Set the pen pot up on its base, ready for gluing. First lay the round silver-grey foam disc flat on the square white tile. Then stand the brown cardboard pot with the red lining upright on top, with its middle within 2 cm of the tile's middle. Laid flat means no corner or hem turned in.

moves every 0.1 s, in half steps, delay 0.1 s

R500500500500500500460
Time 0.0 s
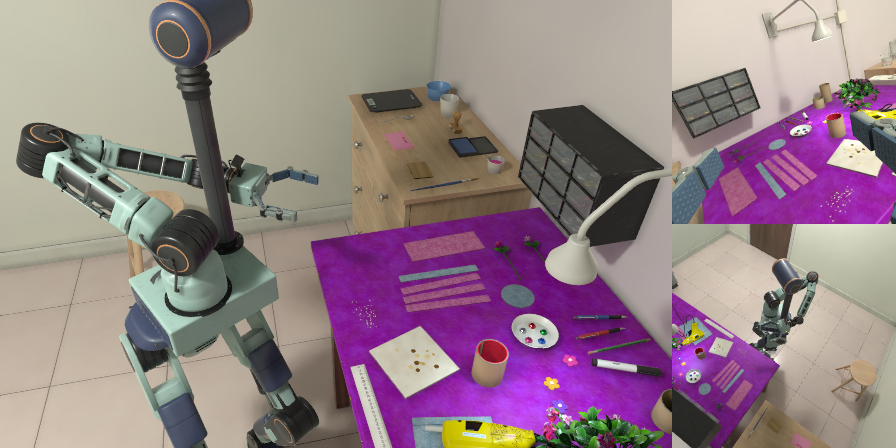C538 R476684513595506469468503405138e340640500

R491496507502500500460
R479488519506502503460
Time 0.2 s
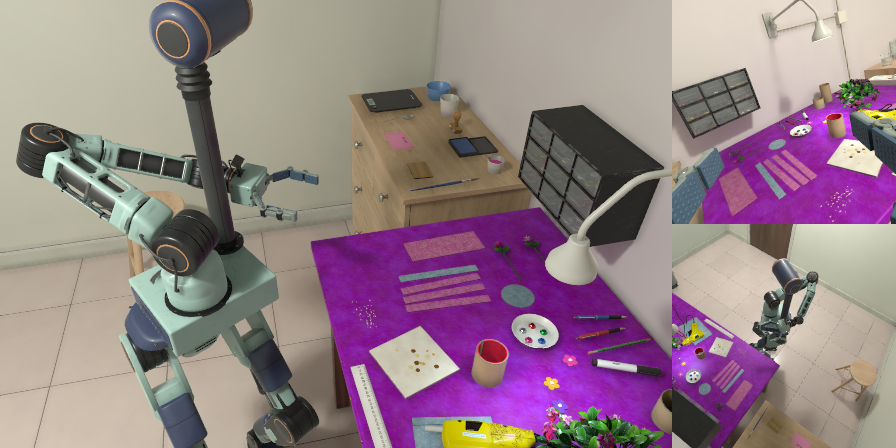C538 R476684514595506469468504405135e340640500

R461476535511504506464
R447466550517504506500
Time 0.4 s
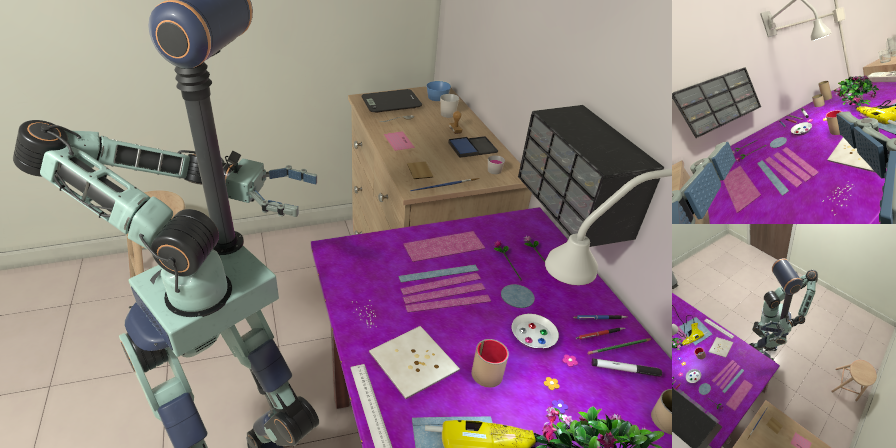C538 R473682516594509468467506406111e340638498

R434458558521506509500
R423454563523506509500
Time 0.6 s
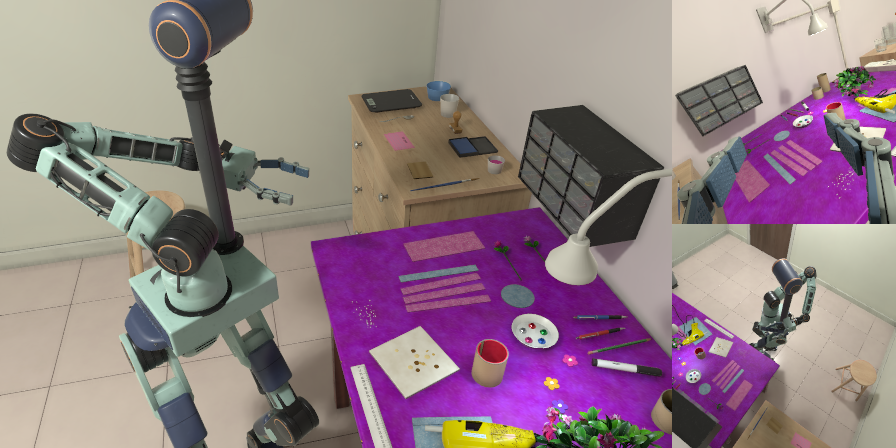C538 R467678522593514467466512407094e342632493

R419452562523506509500e510472467
R415448562521506509500
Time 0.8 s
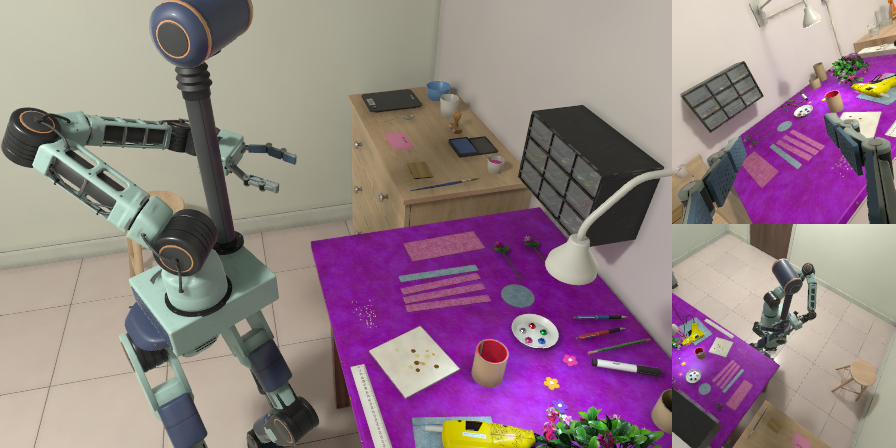C538 R458673529592521467463518409094e344626488

R416446560521504507500
R416448554519502507500
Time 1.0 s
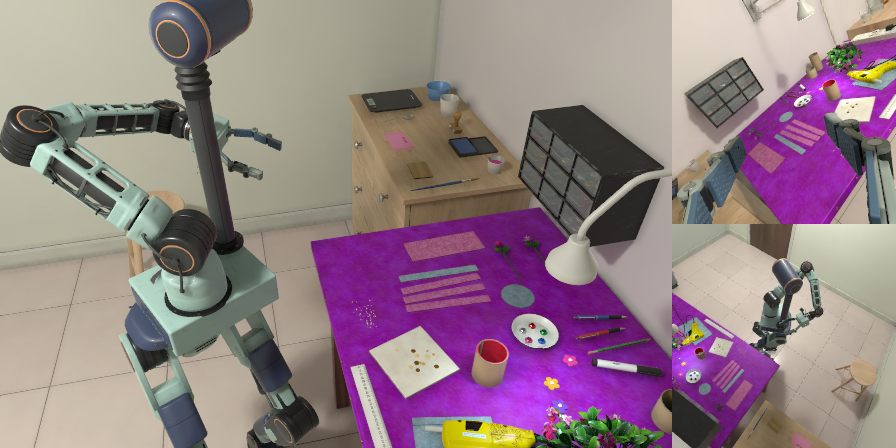C538 R449667536591527467461524411094e345624485

R411446547519500507500
R408444542517500506500
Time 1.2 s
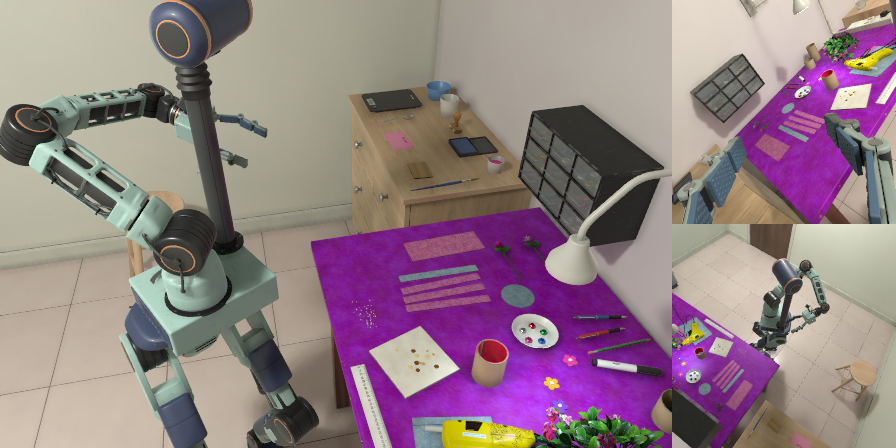C538 R439662541590532469460530413094e346622483

R407442532515498506500
R406442522514496504500
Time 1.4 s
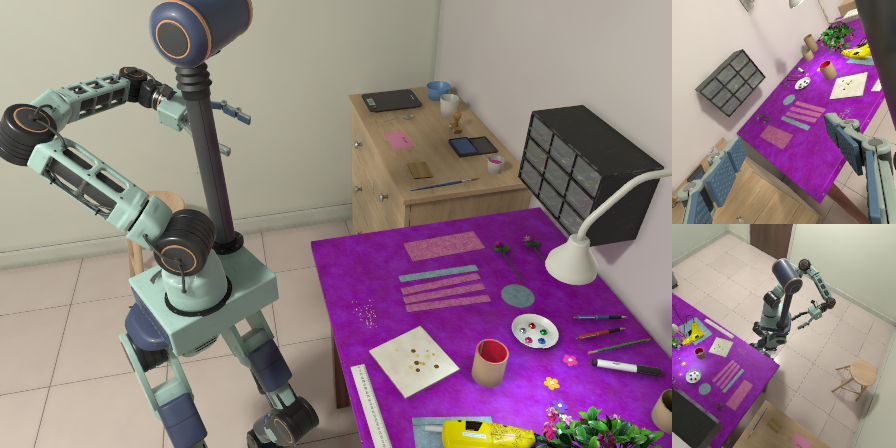C538 R429655545589536472459534415094e346621481

R406440506512492502500
R404436493508490499500e493504459
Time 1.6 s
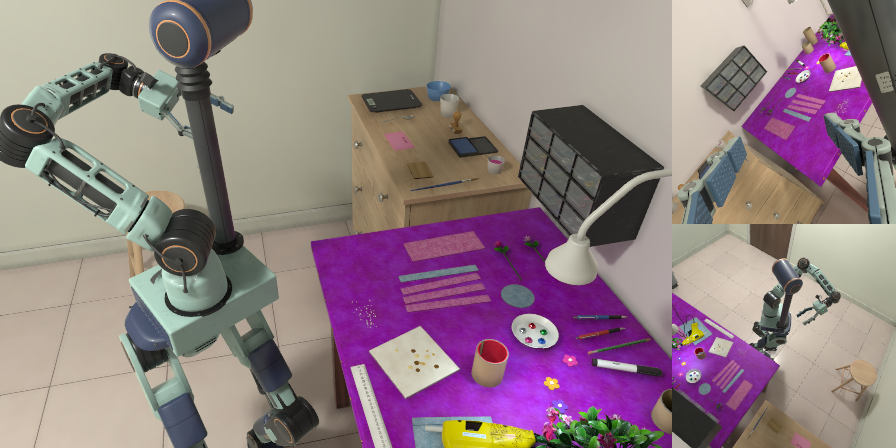C538 R419649547589539476460538416094e347620478

R408436476503488496500e492504451
R415438459499488494500e496502441
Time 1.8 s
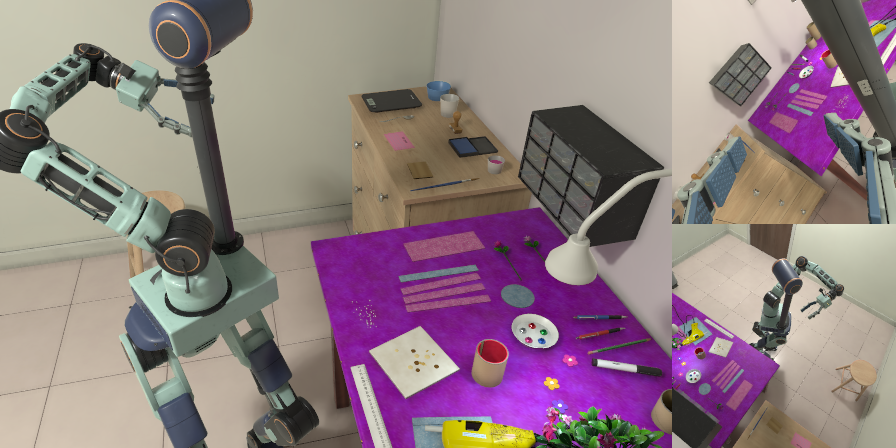C538 R409642546590540481464540416094e346620473

R425438442497488492500
R432438433493488489500
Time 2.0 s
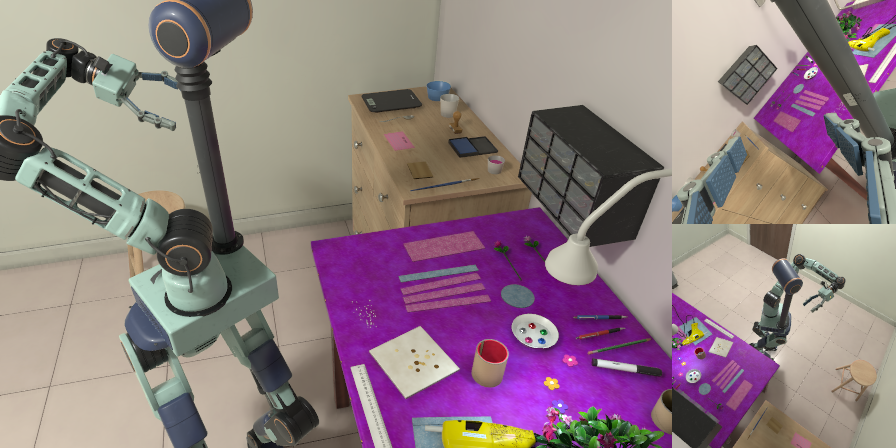C538 R400635541591538485470540414094e346620466

R441440424492492487500
R451440415492494485500e503512430
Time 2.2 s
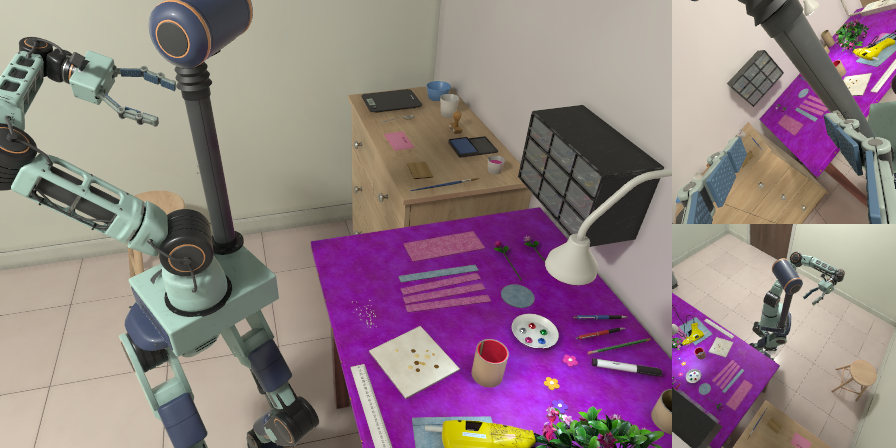C538 R393629533593534489475539411094e347619458

R462442406492496487500e490536426
R473444400491498489500e477558428
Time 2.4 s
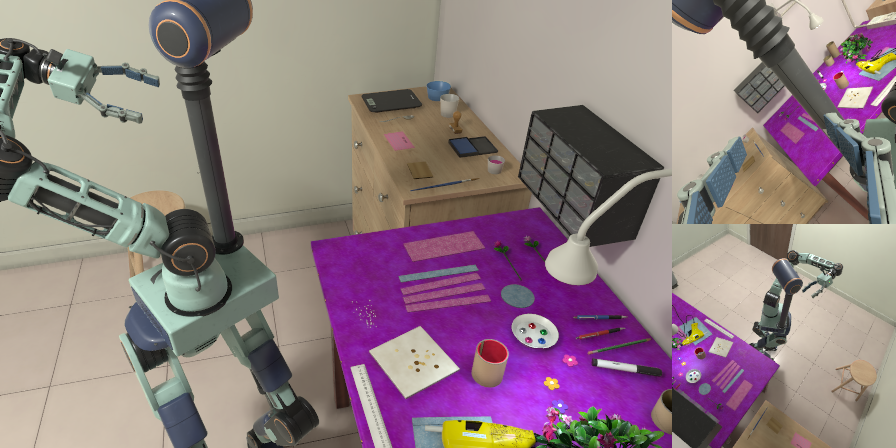C538 R388623524595529491480538410094e348620451

R485448397491500491500e474568434
R498452395493504495500e481560443
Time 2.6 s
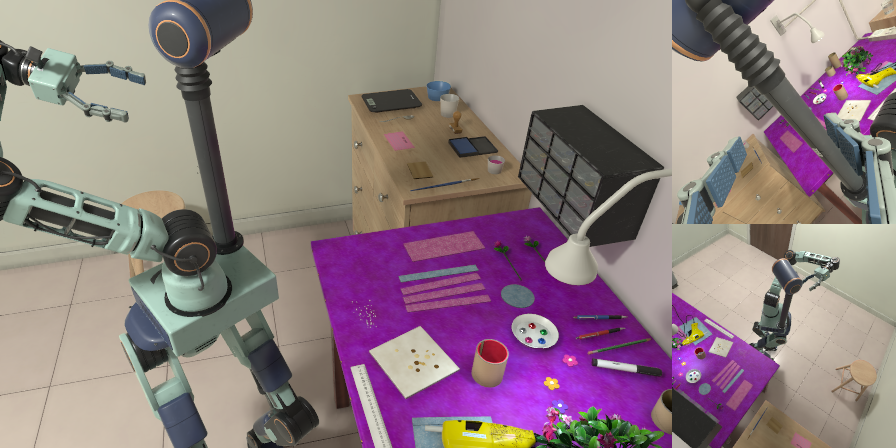C538 R386617513596526491482536408094e346626442

R510454392496508499500e488550452
R520460394497510504500e495540461
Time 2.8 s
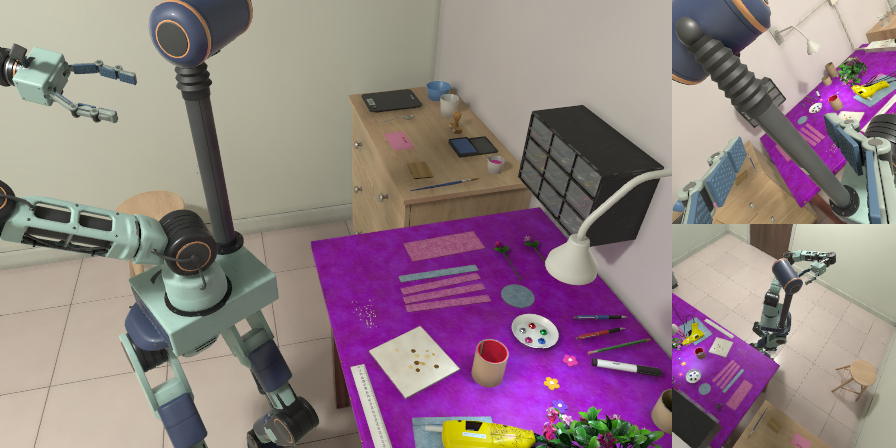C538 R386612501596526490481534408094e344632436

R530464395499512510500e489542476
R540468394500514516500e478542497
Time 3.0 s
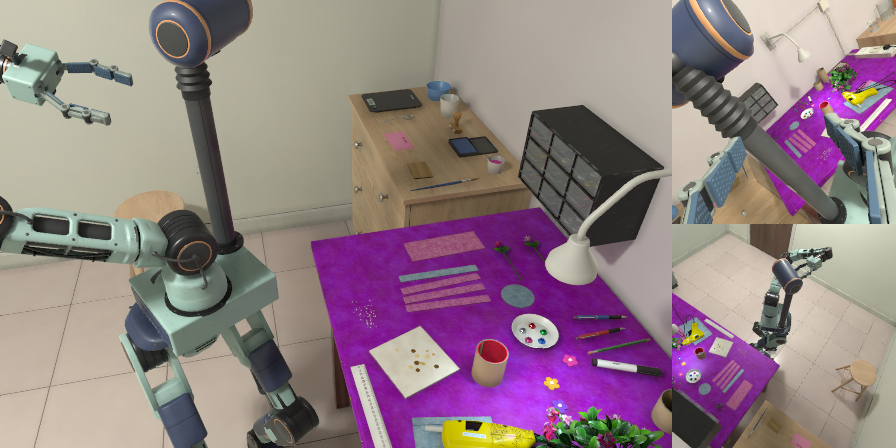C538 R389608490595529487477532408094e344636431

R550474398503518521500e474534517
R557478401505520525500e476518531
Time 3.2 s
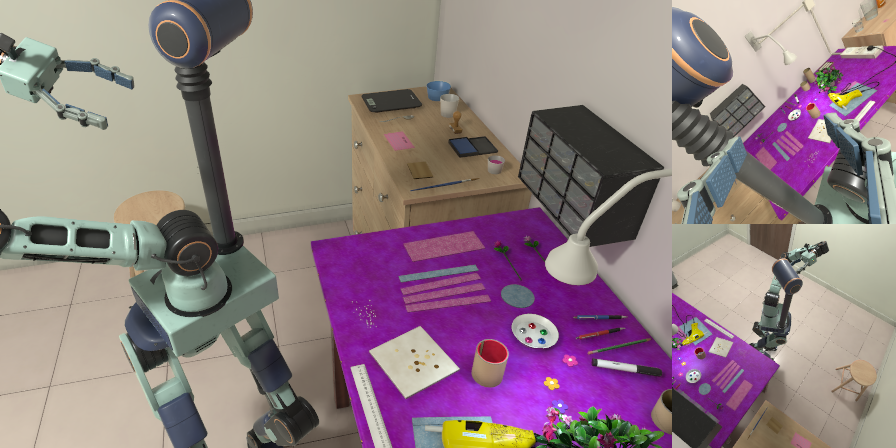C538 R393604479592536483471531410094e342640430

R563484405507520527500e485496538
R566488410508522529500e495478538
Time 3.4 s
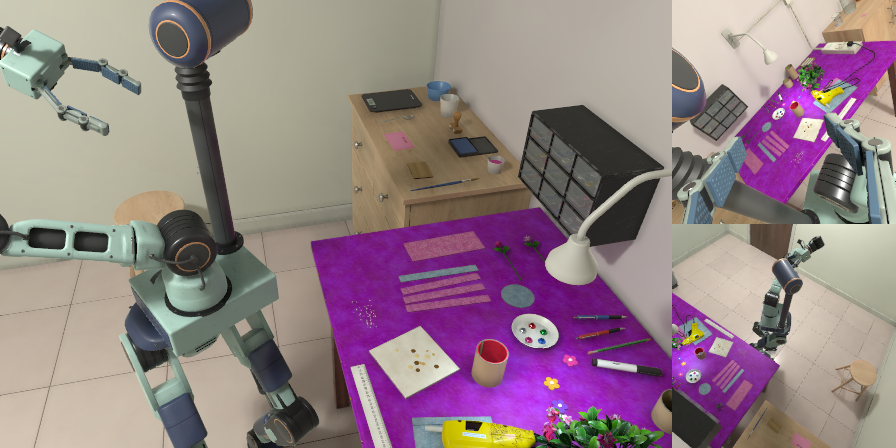C538 R400602469586546478462530413094e340642432

R569492416508524529500e505462535
R572496425509524527500e512452534
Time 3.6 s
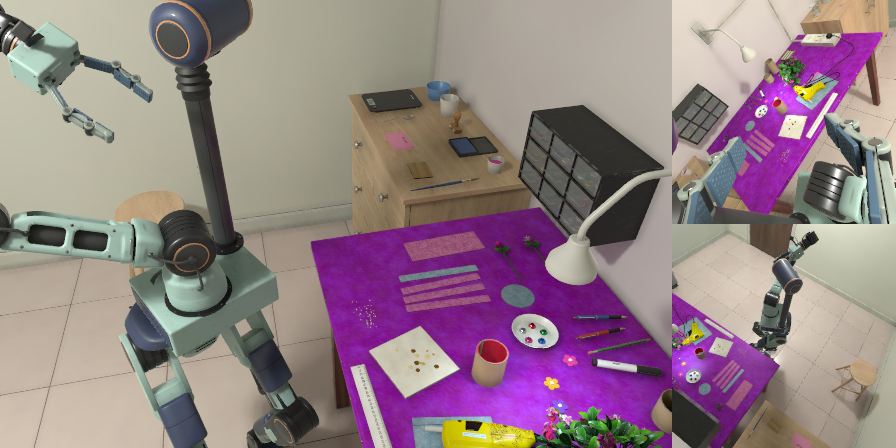C538 R407601459578557474452528417094e340639436

R575502433511522528500e509452552
R579508438511522528500e510448578
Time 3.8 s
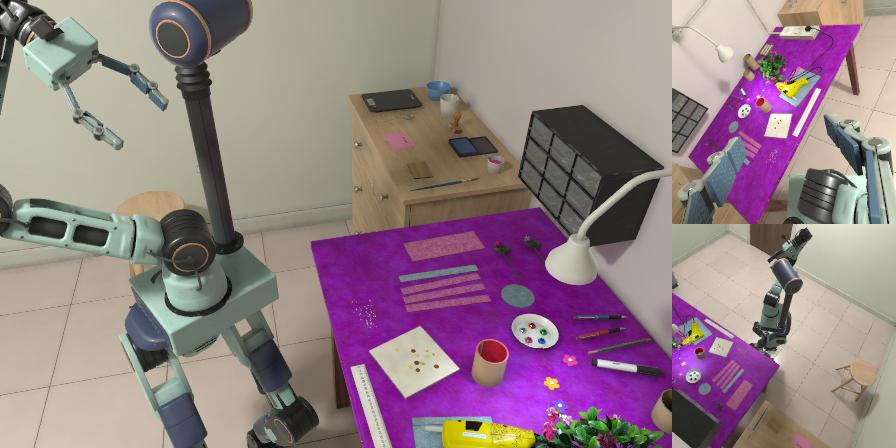C538 R415601451569566470443525422094e341634439

R582512444511524526500e521440585
R585518449513526524500e541430560
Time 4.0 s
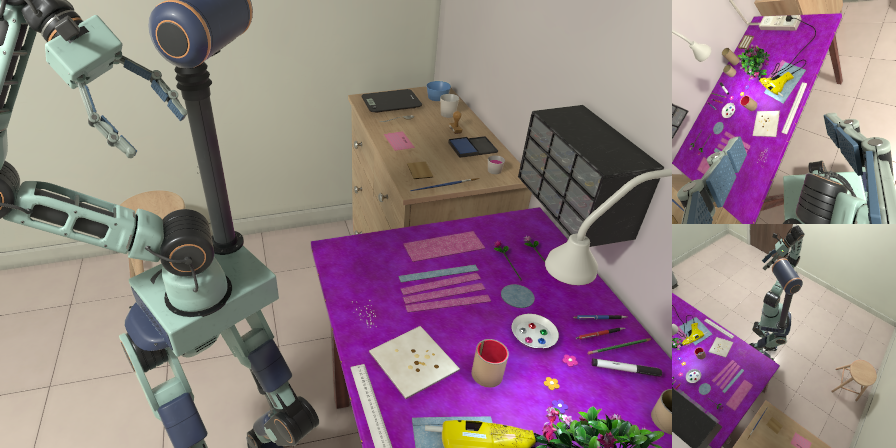C538 R423602445559575469434521428094e343628447

R591524453515526524500e555428529
R594530460515526522500
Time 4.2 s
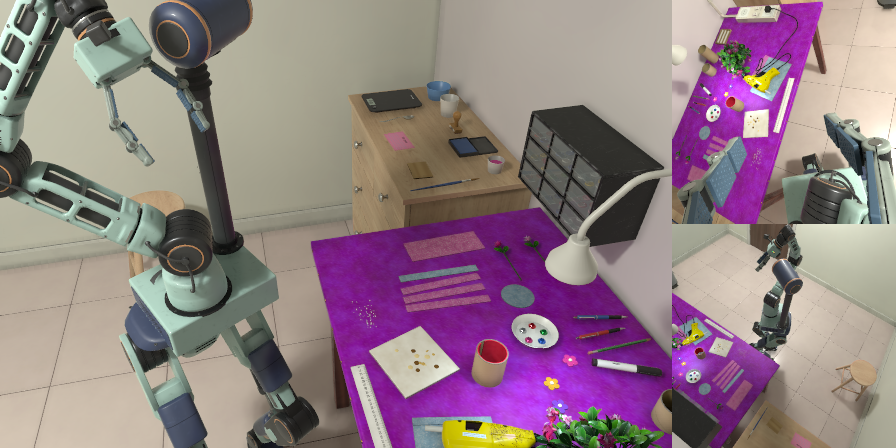C538 R433604440548582468426518435094e347620453

R599538471514526520500
R602544479514526516500
